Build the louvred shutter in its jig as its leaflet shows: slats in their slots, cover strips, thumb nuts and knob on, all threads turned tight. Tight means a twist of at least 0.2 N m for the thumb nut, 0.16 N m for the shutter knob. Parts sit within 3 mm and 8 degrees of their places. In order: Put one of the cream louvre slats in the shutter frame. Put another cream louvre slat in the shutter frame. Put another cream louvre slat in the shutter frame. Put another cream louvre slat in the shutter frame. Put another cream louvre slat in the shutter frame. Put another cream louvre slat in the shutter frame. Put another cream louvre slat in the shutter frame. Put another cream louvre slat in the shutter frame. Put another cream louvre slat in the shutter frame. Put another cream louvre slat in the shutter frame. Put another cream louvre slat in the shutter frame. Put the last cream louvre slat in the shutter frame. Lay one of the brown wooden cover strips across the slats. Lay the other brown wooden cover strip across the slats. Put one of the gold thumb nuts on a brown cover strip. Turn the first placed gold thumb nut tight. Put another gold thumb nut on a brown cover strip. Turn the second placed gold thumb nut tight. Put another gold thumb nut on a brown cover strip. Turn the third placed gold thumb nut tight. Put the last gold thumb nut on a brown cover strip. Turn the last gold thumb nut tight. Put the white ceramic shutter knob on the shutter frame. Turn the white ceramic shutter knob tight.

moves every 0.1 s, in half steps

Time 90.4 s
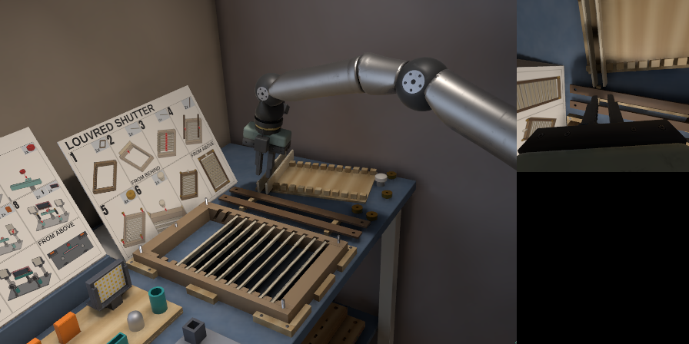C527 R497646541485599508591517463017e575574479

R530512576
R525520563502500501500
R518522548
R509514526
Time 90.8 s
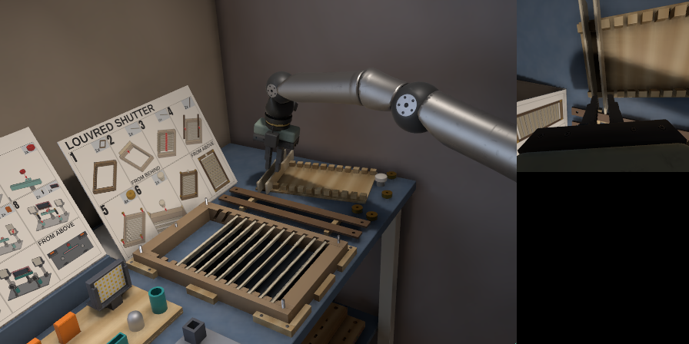C527 R502650553485598508591517463017e574587484

hold
hold
hold
R498516499
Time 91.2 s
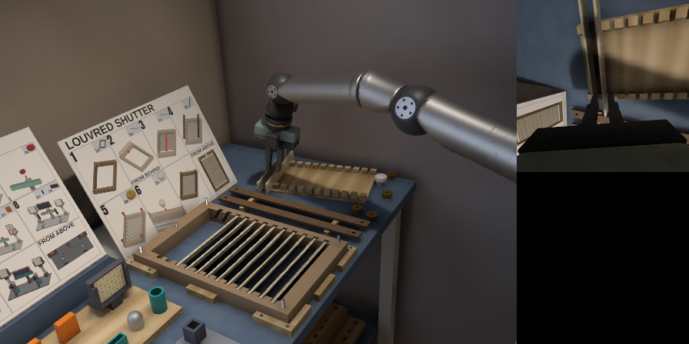C527 R502651553485598509591517463017e574589484

R498528499
R499532502498500499500
R499524502
R500514500
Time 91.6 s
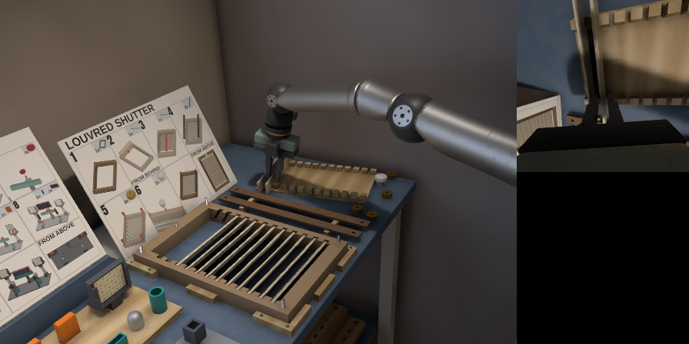C527 R501657553485599508592517463017e573593484

hold
hold
R498500499500500500483
hold
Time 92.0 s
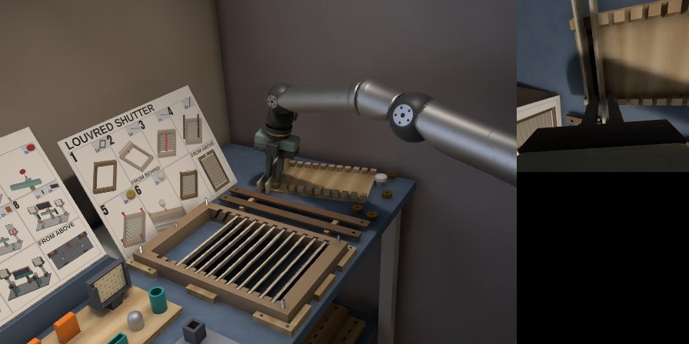C527 R501657553485599508591517463005e574593484

R500500500
hold
hold
hold
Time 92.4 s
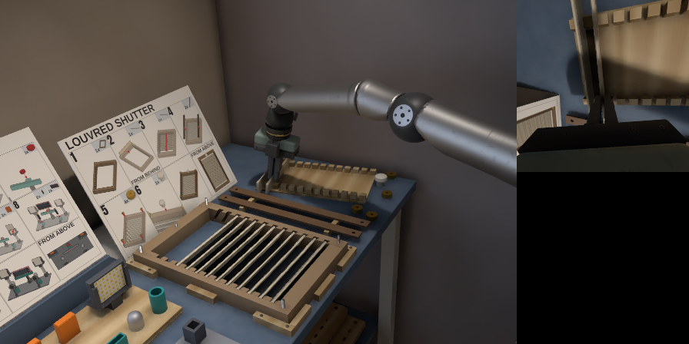C527 R501657553485599508592517463005e573593484

R500478500
R501454498
R503430488
R500426471
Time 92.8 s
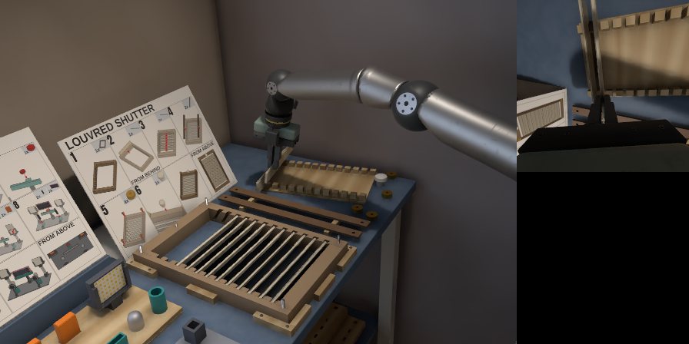C527 R502646551485599508591517463005e575586483

R485442444
R466472422500500500500
R455494414503502502500e501438467
R449502415508504506500e498444464
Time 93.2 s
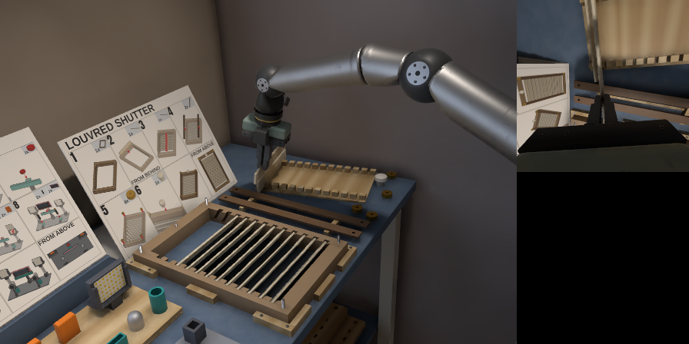C527 R494641535484598511591519462005e576570477

R446504415513506509500
R445504414518508510500
R448502416519508511500
R448502416518508512500
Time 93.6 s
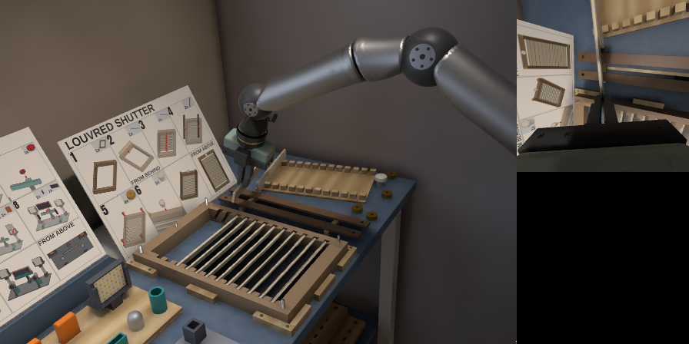C527 R482641516477594524587531461005e573558465

R448504416515510513500
R446504415512510515500
R446504415509508518500e476482440
R447504414506508519500e476488440
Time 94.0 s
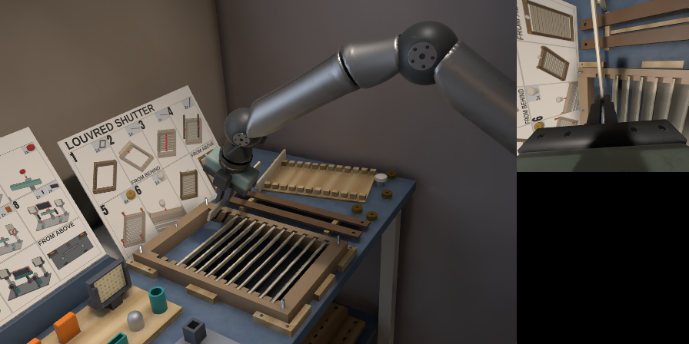C527 R470642497468588534579545458005e566552451

R446504412505510521500e473492433
R446506415505510521500e471496429
R454512425503506517500e471504437
R463520436502504511500
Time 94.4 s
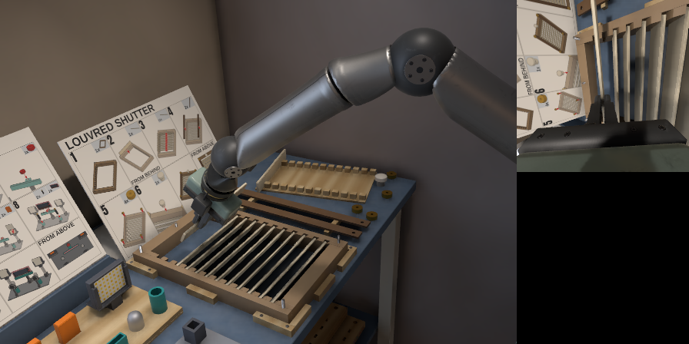C527 R459645479459582539570556455005e560552436

R473522450
R480520462
R490512479
R496506492
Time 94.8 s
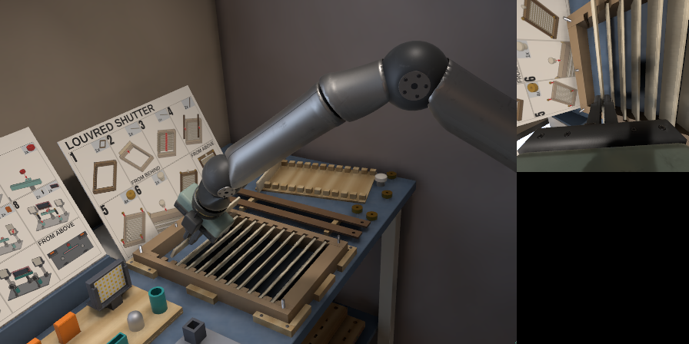C527 R455648473458582540568557455005e556555430

R499502497
hold
hold
hold
R490512500499500502500
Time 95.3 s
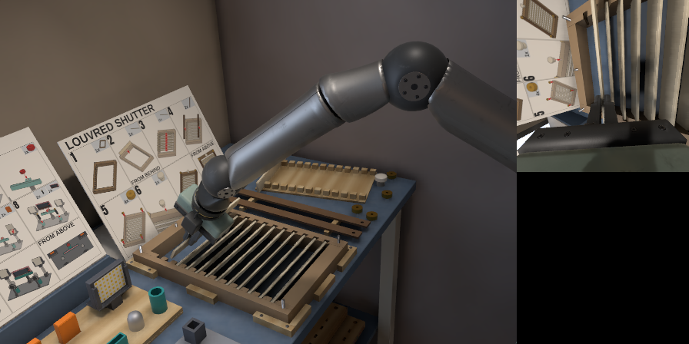C527 R455648472458582539568557455005e556555430

R479524503
R481528506496498502500
R487522508495496504500
R487520508494494505500
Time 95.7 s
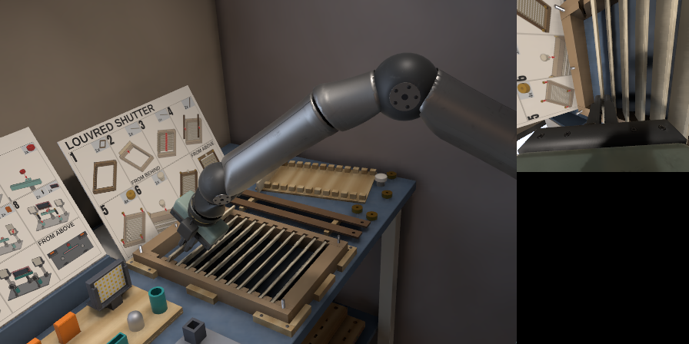C527 R452653474456582537568557454005e553560432

R486524510494496505500
R487522508496498502500
R490518508
R495510504
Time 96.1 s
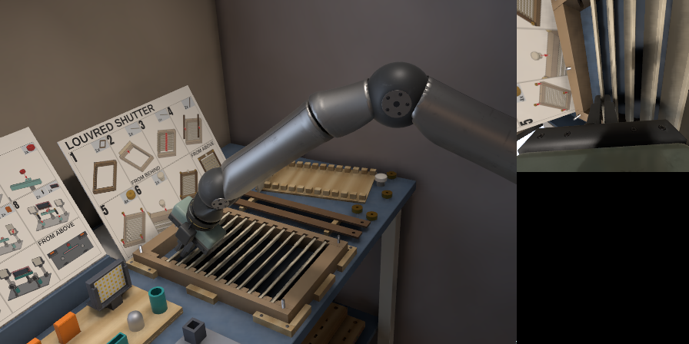C527 R449658476454582534568557454005e552564436

hold
hold
R499500502500500500510
R500496500500500500509
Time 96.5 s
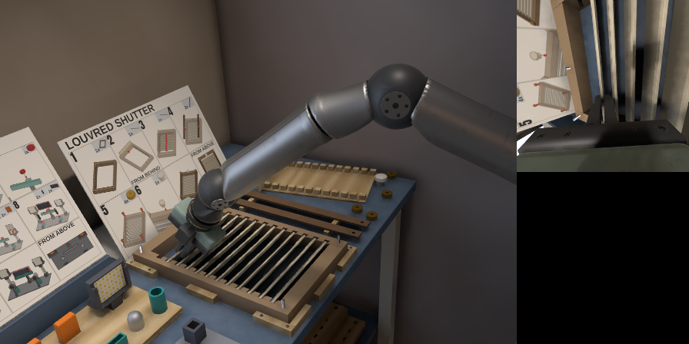C527 R449658476453582534568557454010e552564436

R509480494
R524462490499500497500
R541450504502498487500
R554450527504496476500
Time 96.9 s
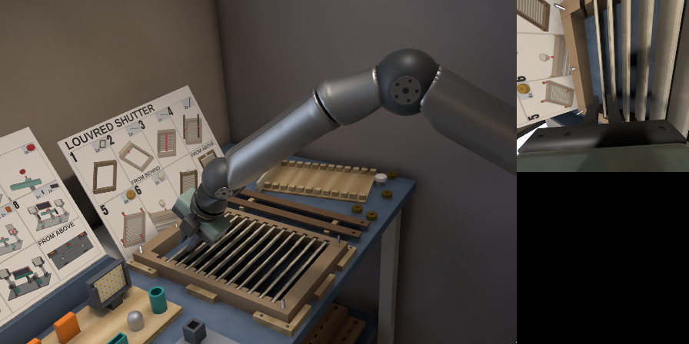C527 R454651475457584534571555455014e556558436

R558468561506494473500
R554488588506494473500e516506554
R548498600504496473500e514520561
R550498601502496475503e511524558
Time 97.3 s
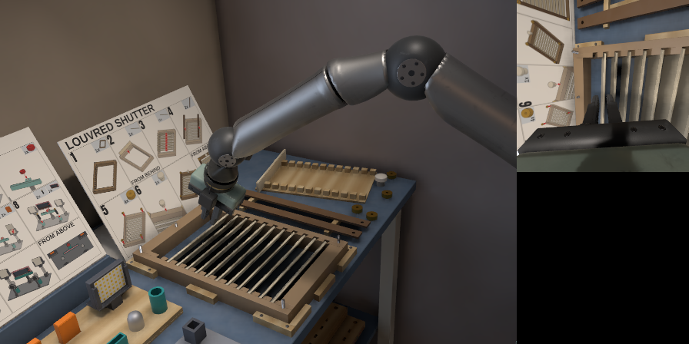C527 R466647492473589536582541460014e561557446

R550500597499494477500
R550500597492494480500
R549500596487494479500
R546498596489494480500
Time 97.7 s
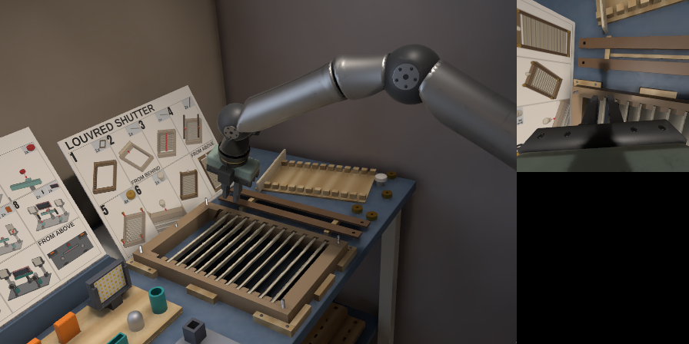C527 R477646513487594530589525463017e563564459

R546498596492496487500
R546498596
R545498598499500497500
R543498597
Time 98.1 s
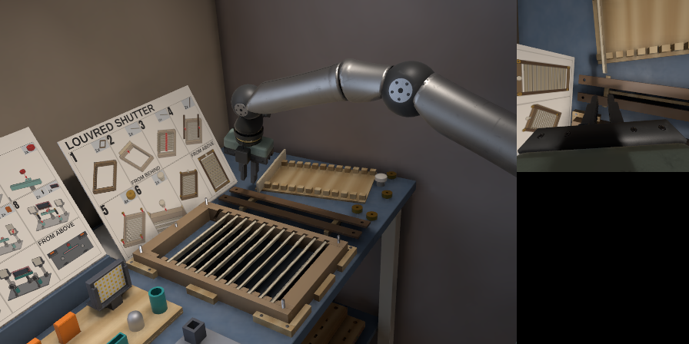C527 R487646535492596526591517463017e566574470

R539506589
R533514576
R524520560
R517520546
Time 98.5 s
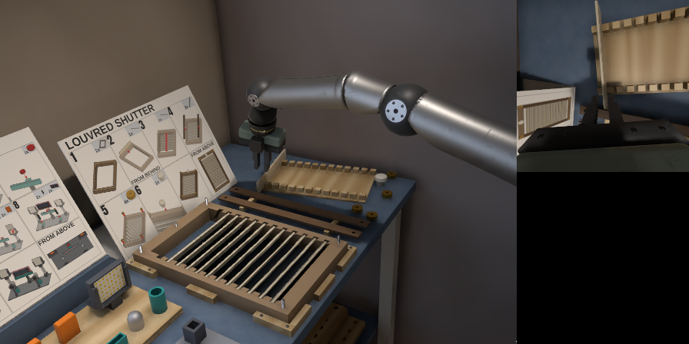C527 R495648552492596526591517463017e567587477

R511514527
hold
hold
hold
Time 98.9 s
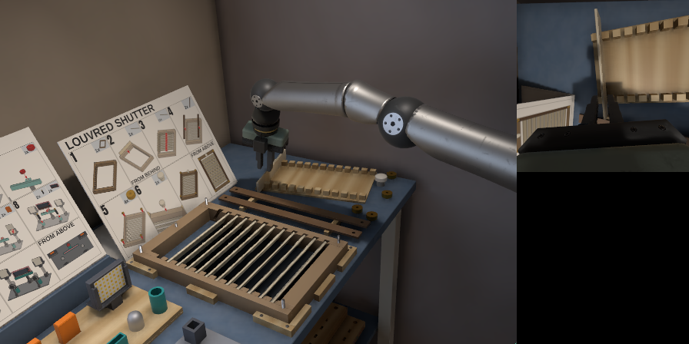C527 R496650555492596526591517463017e567592478

R497506501500502500500
R497512501
R497518501
R500520500
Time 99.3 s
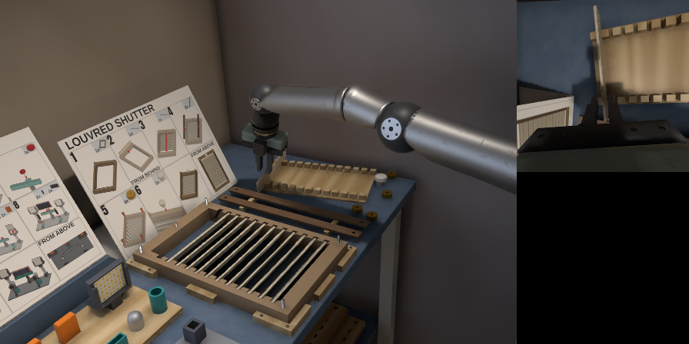C527 R496652555493596526591517463017e566595478

R498524499
R500522500
R500514500
hold
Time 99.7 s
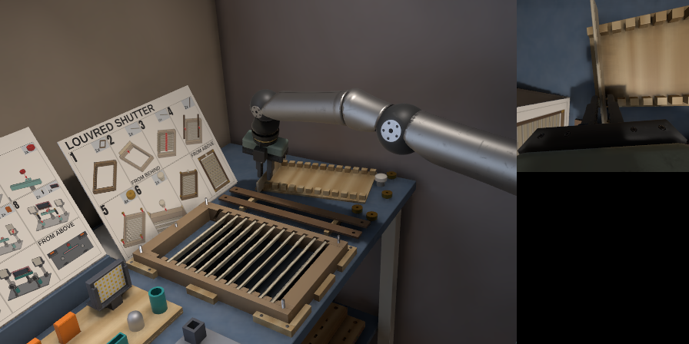C527 R496657555493596526591517463017e566596478

hold
R500500500500500500483
hold
hold
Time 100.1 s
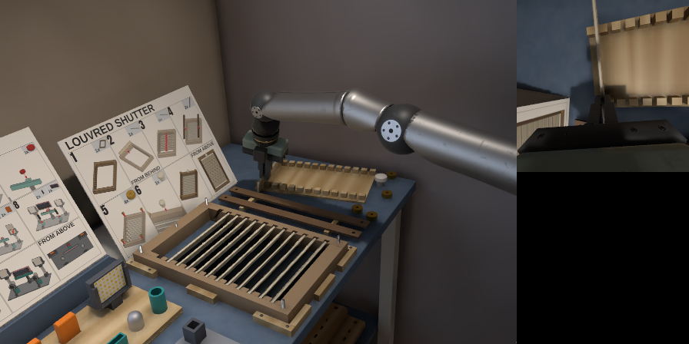C527 R496657555493596526591517463005e566596478

hold
hold
hold
R498478499
R499454497
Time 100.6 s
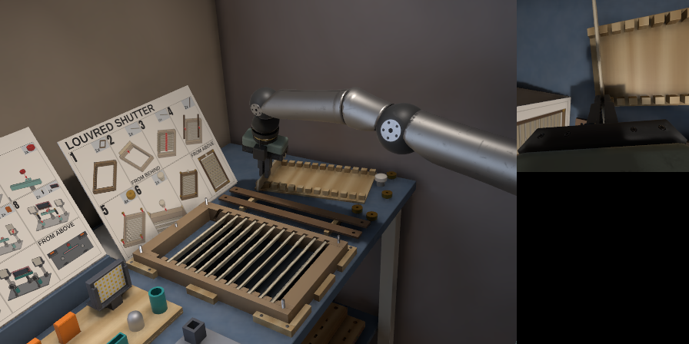C527 R496654555493596526591517463005e566596478

R503430488
R502426472
R485442447e512420482
R465472423
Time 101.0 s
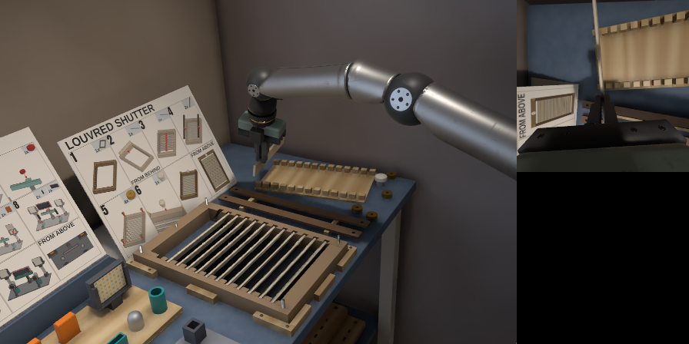C527 R494641546492596526591517463005e569580476

R454492415502502501500
R449500415507504504500
R450506417513506506500
R448504416518508510500
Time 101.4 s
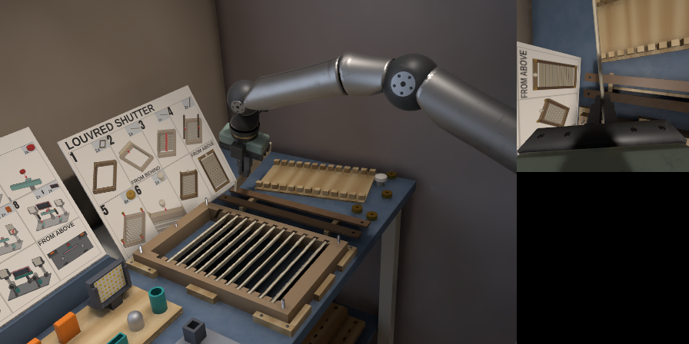C527 R482641528490594533589523461005e566569466

R448502416519508511500
R447504418518508512500
R447504418517508514500
R448502416513508516500e478482439
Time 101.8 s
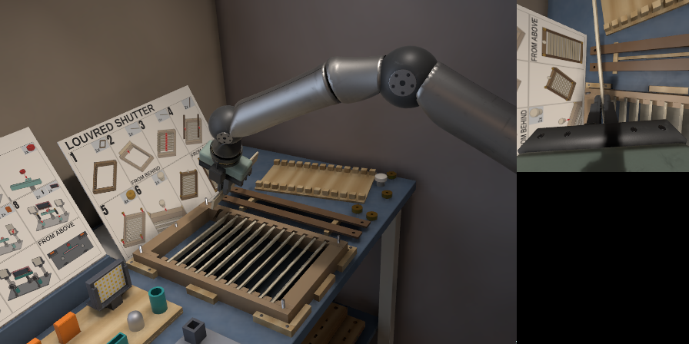C527 R470641509483587547583538459005e560562451

R446504415509510518500e481490443
R446506415505510521500
R445506414505508521500
R448506416505508521500
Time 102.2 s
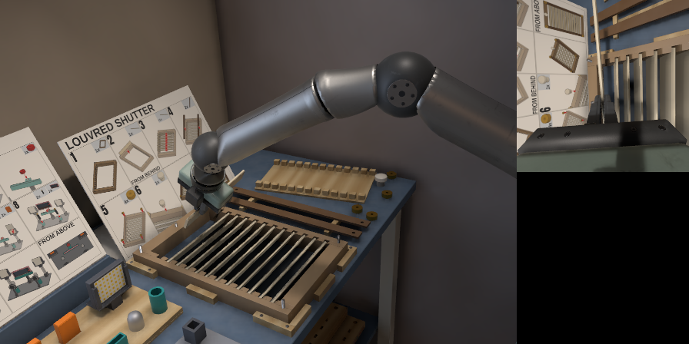C527 R458643491474581552573552456005e555560438

R456514426503506517500
R465518438502504511500
R474520453
R481520463
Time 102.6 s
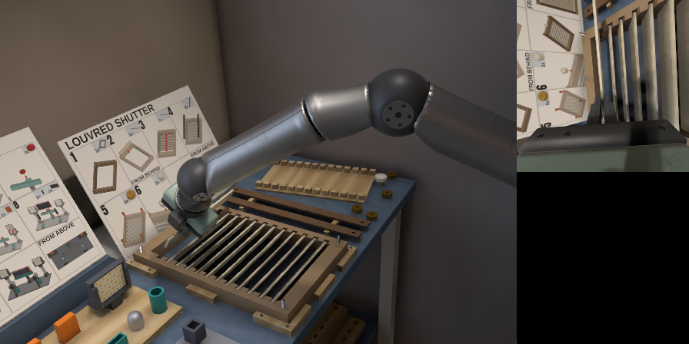C527 R451646478470579554568557455005e550564428

R490514479
R495506489
hold
hold
hold
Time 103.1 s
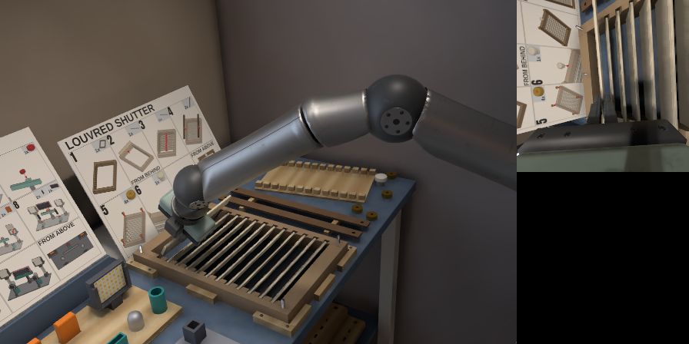C527 R450648476470579554568557455005e549566426

R489514502
R479526503499500502500
R479530505496498502500
R486522510495496504500
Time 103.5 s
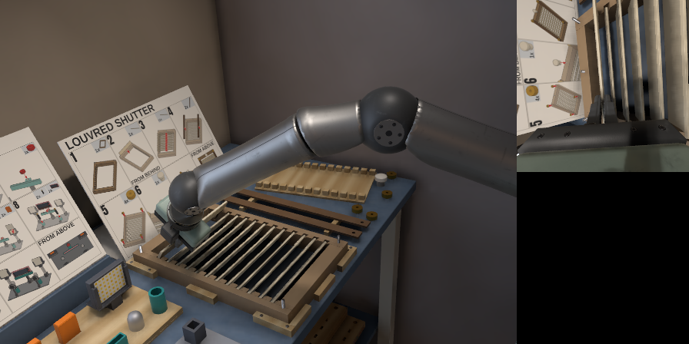C527 R447652477469579553568557454005e547571427

R487522508494494505500
R487524508494496505500
R489522509496498502500
R490518508
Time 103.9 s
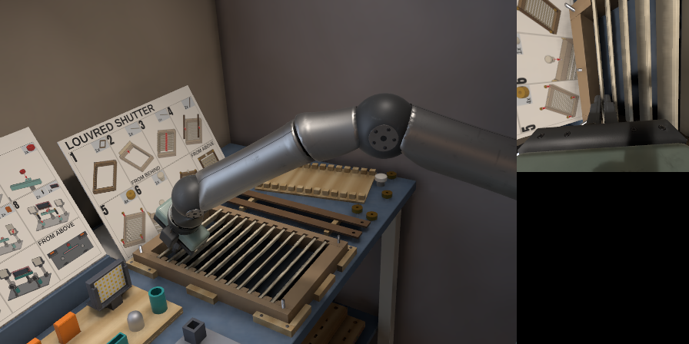C527 R444657479465580549568557454005e546575431

R495510504
hold
hold
R499502502500500500510
R500496500500500500509
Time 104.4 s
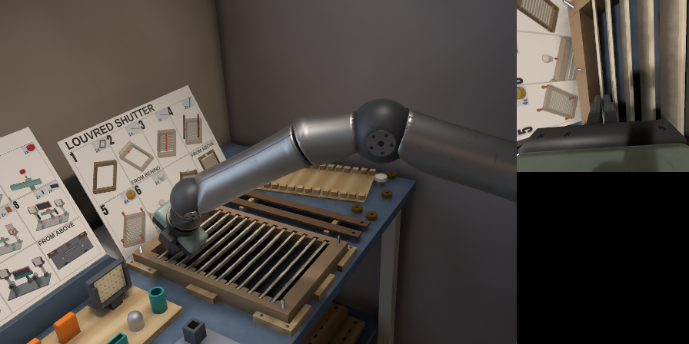C527 R444658479465580549568557454005e545576431

R509482494
R522462489499496497500e519452503
R541450486501480484500
R559452492506462470500
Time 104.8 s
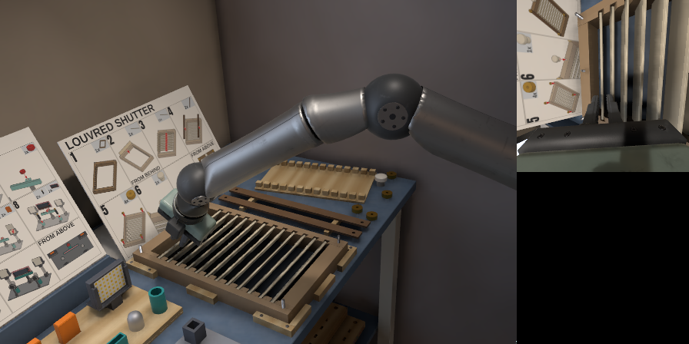C527 R450650477467582546577552463014e549567432

R576468506508454464500
R589486522507454461500
R597496532505454460500
R600498534507452461524
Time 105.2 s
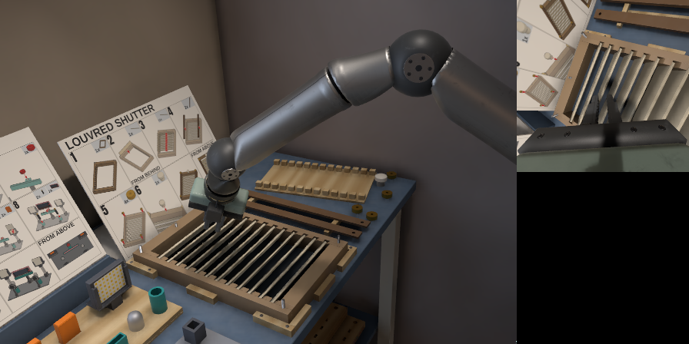C527 R470646482476588541596528497014e560553439

R602500535507452461500
R600500534504452462500
R596500534495450468500e563470557
R594500530485448473500e573476571
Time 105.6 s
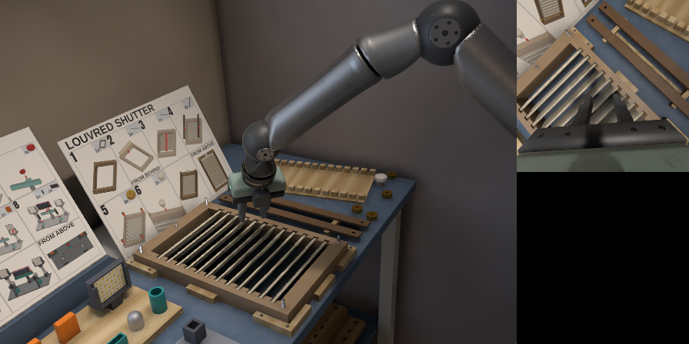C527 R491646489484593533594504534038e573544449

R592500529480448477500e574484572
R589500526477448477500e573492571
R590500527475448476500e569502569
R590502525476450479500e564508563
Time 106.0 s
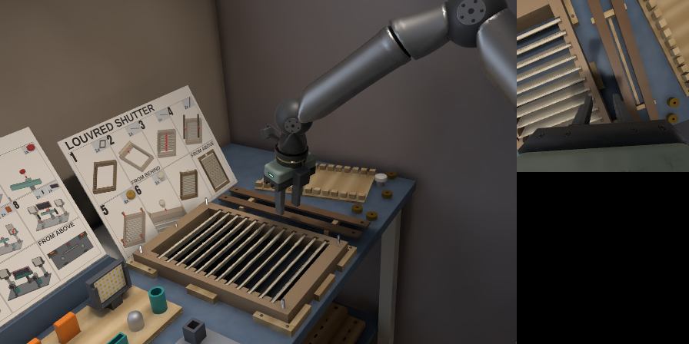C527 R511646494492599512574498568038e589542463

R584510523477454480500
R573522521481460482500
R550534515490476490500
R532538510
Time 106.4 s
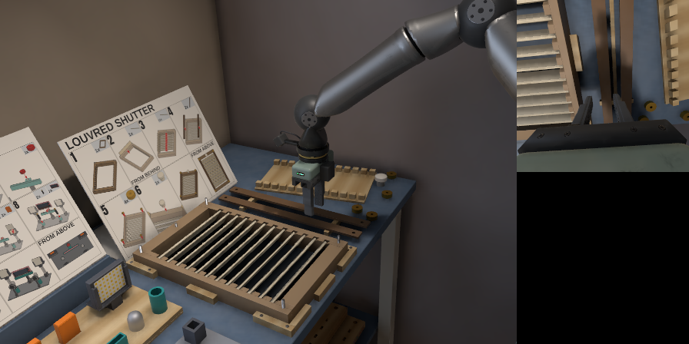C527 R525651498500600500555500583038e598545473

R517526504498500499500
hold
hold
hold
R499518502
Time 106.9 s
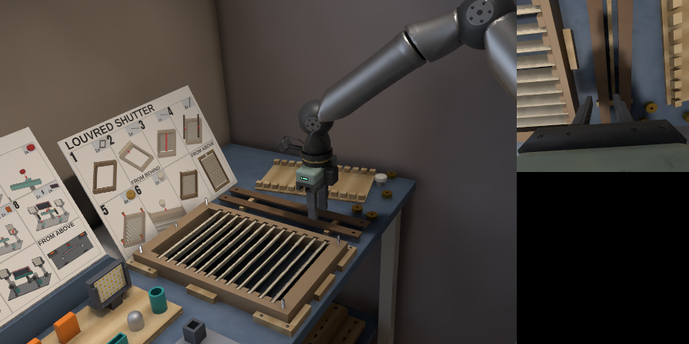C527 R526654498500600500555500583038e598546474

R499534502501502498500
R499536502
R500528500
R500518500
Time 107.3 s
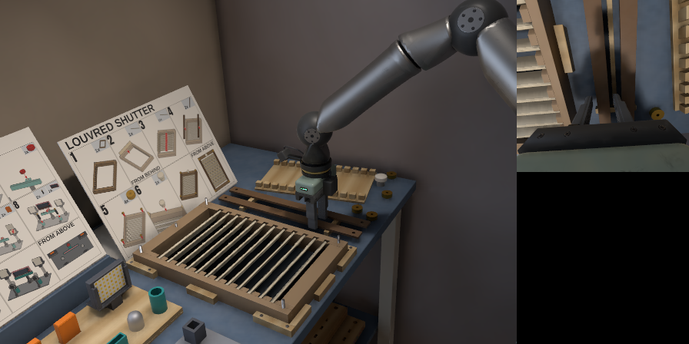C527 R526661499501600500556500583038e595549476

R500506500
hold
R500498500500500500462
R500500500
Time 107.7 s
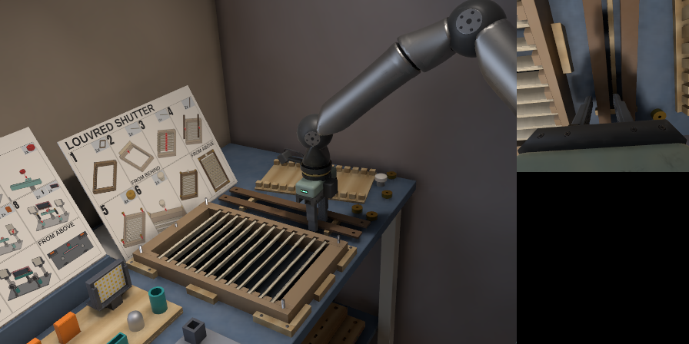C527 R526661499501600500556499583032e595549476

hold
hold
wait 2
R500472500
R500444500e521476490
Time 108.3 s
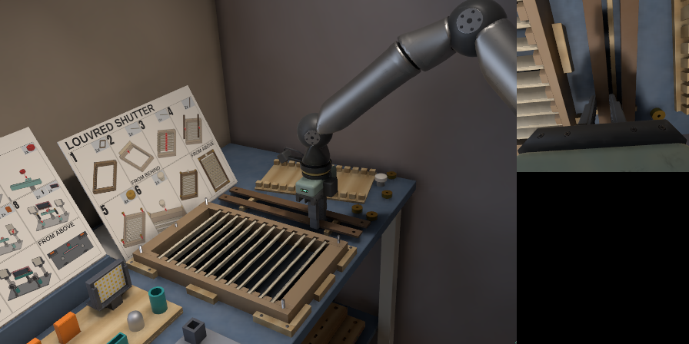C527 R526659499501600500556500583023e596548475

R500434500
R502442501
R500464500
hold
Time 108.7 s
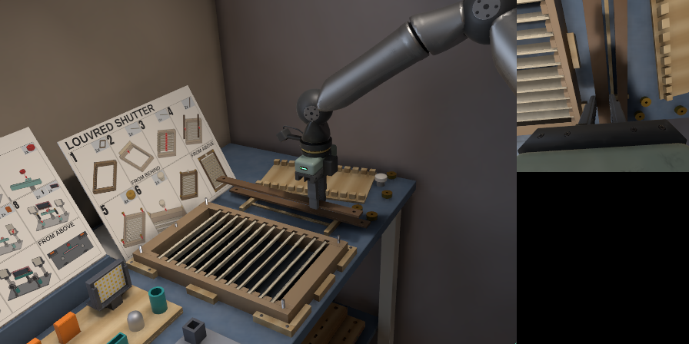C527 R526647499501600500556499583023e600543472

hold
R500500500
B500501500
B500509500
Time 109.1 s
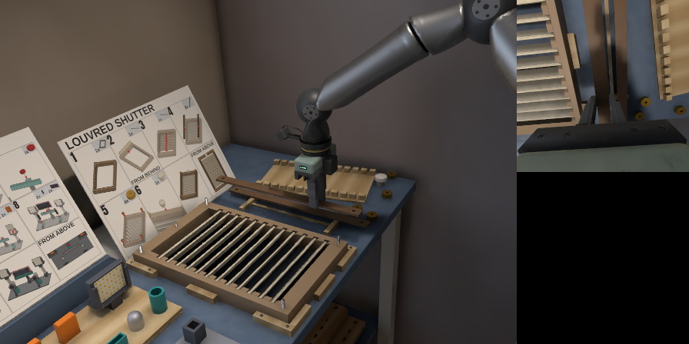C527 R526647499501600500556500583023e599543472

B500523500
B500539500
B500549500
B500552500
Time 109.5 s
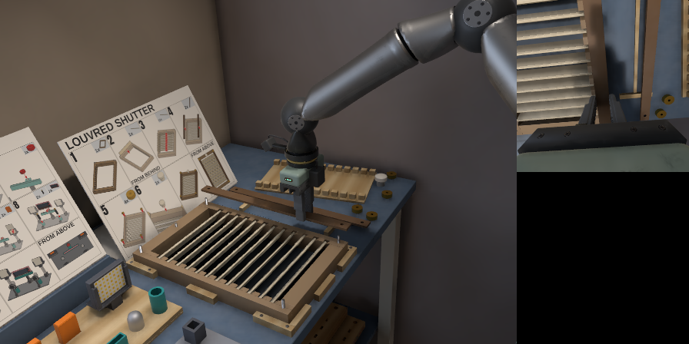C527 R516647484501600500556500583023e591543460

B500548500
B500538499
B500524499
hold
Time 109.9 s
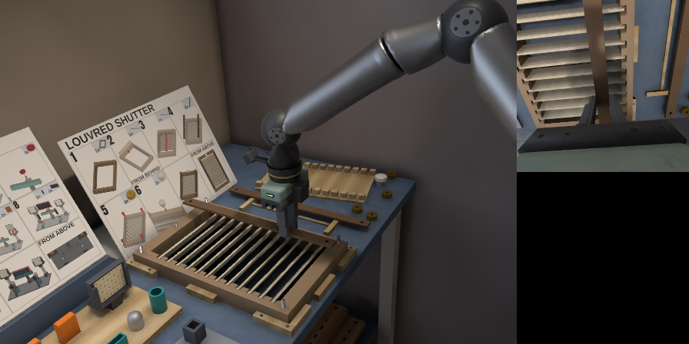C527 R508647471501600500556499583023e582543445

hold
R488500482 B500500500
R472498459
R456496436502498501500
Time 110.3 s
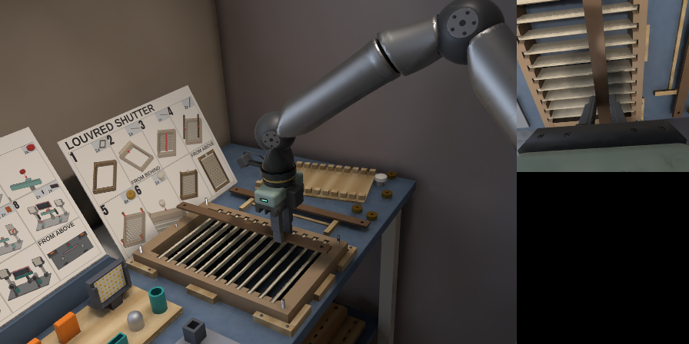C527 R504647466501600500556499583023e579543443

R452496429
R447496421
R448496424501498503500e465502476
R459500439e472506484
